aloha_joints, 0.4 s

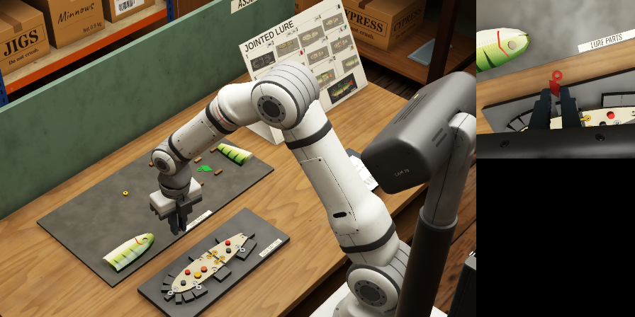R joints -11 30 111 0 39 22, 547 91 83, 0 0 -100, -19 -98 0, 11. Torso joints 471. Base. Camera -351 843 1312, 52 -55 -66, -73 -69 0
[-0.185, 0.522, 1.933, -0.005, 0.689, 0.384, 0.10, 0.471, 0.000, 0.000, 0.000]

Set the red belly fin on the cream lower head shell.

[-0.223, 0.358, 2.283, -0.009, 0.508, -0.230, 0.09, 0.471, 0.000, 0.000, 0.000]
